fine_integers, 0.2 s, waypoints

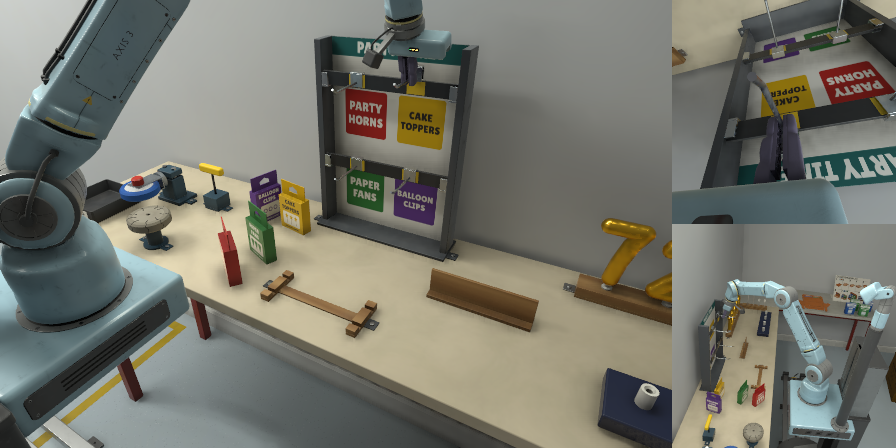R 614 -316 396, 32 1 -95, 0 100 1, 3. Camera -190 -647 598, 73 45 -52, 52 -86 -3
61357,-31557,39614,17,28161,147,325

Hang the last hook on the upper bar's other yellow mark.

61374,-31552,39120,10,28157,132,0
